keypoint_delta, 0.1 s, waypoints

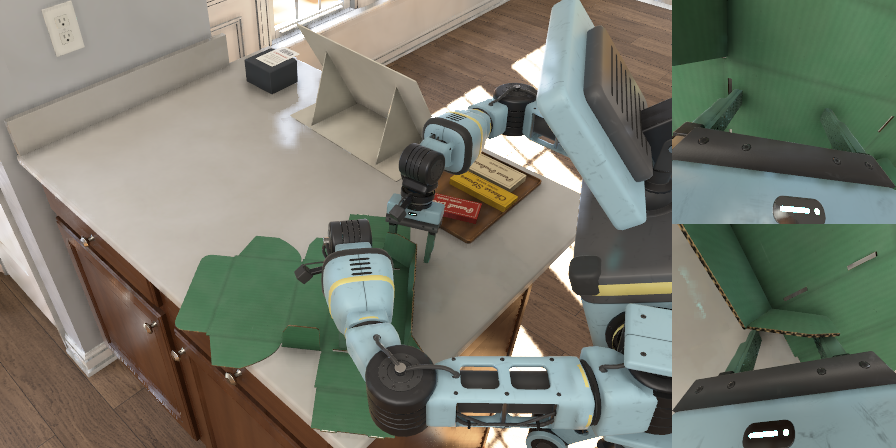R 154 948 979, -6 98 -19, -94 1 35, 68. L 20 954 801, 0 100 0, 12 0 99, 109. Base. Camera 969, 0 66 75, 100 0 0

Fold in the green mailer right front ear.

R477501472497501515518500480 L501510500501501503498499494 B501500500
